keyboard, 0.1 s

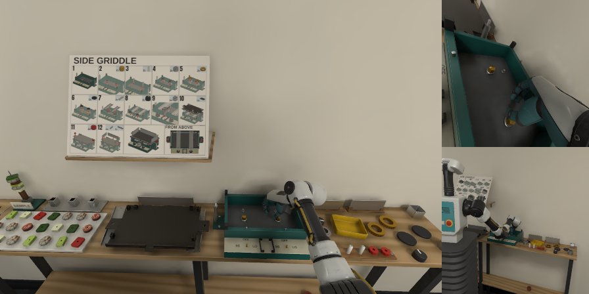R 210 634 578, -7 100 7, -64 -10 76, 21, tips 18 30 124, 24 66 125, 6 66 125, -10 40 66, -22 40 59. Base. Head -13 28. Camera 680, 0 49 87, 100 0 0

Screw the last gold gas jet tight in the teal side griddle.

> d3 w4 q1 x2 thumb -2 1 0
